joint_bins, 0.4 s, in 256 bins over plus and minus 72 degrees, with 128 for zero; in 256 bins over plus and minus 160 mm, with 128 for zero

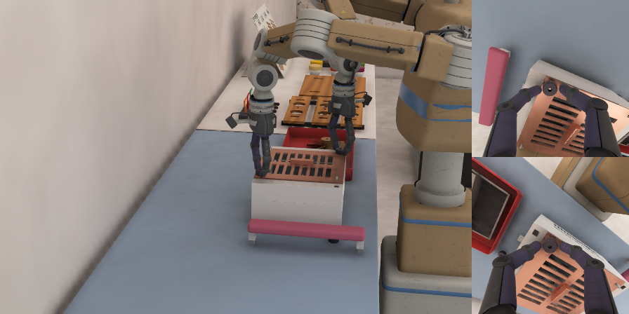R joints 106 3 -112 123 -65 1 85, 258 -95 922, 0 0 -100, -53 85 0, 29, tips 0 -23 146, 0 23 146. L joints 101 -3 -117 67 -68 19 -83, 447 91 923, 0 0 -100, 43 -90 0, 28, tips 0 23 146, 0 -22 146. Torso joints 535. Base. Camera 226 1775 1576, 16 -93 -35, -99 -17 0

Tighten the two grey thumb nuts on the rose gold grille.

133 125 121 128 136 129 44 61 128 128 128 128 128 128 124 129 135 125 122 123 209 62 128 129 129 128 127 128 130 128 128 128
